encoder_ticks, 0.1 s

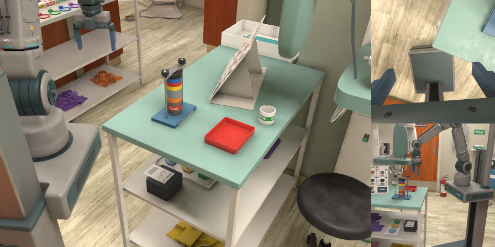R joints -8 14 -16 115 5 52 -10, 480 -42 306, 0 0 -100, 0 -100 0, 110. Torso joints 604. Base. Camera -703 -471 820, 82 8 -57, 10 -100 0
1956,2202,1867,3357,2101,2639,1932,110,604,0,0,2048

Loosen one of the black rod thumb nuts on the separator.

1955,2203,1867,3357,2101,2639,1932,110,604,11,-1,1972
